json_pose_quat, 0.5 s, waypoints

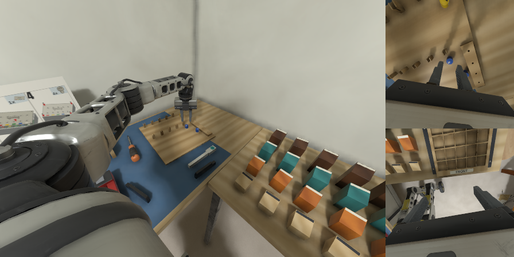R 292 -407 247, 0 0 -100, 0 -100 0, 110. L 540 466 67, 0 0 -100, 65 -76 0, 32. Base. Head 40 37. Camera 106 56 454, 61 51 -61, 64 -77 0
{"right": {"position": [0.292, -0.407, 0.247], "rotation": [0.000, 1.000, 0.000, 0.000], "gripper": 0.110}, "left": {"position": [0.540, 0.466, 0.067], "rotation": [0.001, -0.938, -0.347, 0.001], "gripper": 0.032}, "base": [0.000, 0.000, 0.000], "head": [0.699, 0.650]}

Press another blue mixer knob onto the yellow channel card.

{"left": {"position": [0.539, 0.466, 0.056], "rotation": [0.001, -0.938, -0.346, 0.000]}}
